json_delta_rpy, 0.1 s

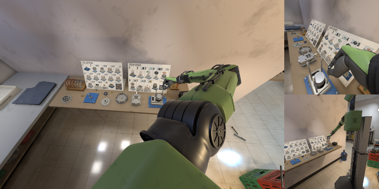R 307 -584 202, 18 42 -89, 96 -29 5, 1, tips 15 33 124, 16 54 125, 6 44 64, -10 43 57. Base. Head -49 54. Camera 97 -55 843, 38 -44 -81, -75 -66 0

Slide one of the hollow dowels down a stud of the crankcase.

{"arm": {"position": {"x": -0.5, "y": 0.7, "z": -10.3}, "grip": 0.00}}
